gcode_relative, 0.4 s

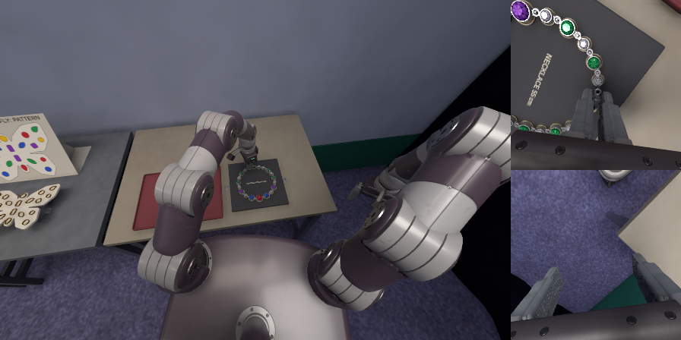R 326 -391 137, 0 0 -100, 43 91 0, 94. L 528 76 49, -2 1 -100, 85 52 -1, 13. Base. Camera 14 3 790, 55 4 -83, 7 -100 0

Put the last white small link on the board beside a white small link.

T2 G91 G1 X1.9 Y-2.2 Z-2.2 A0.0 B-0.2 C-2.1 S9.2
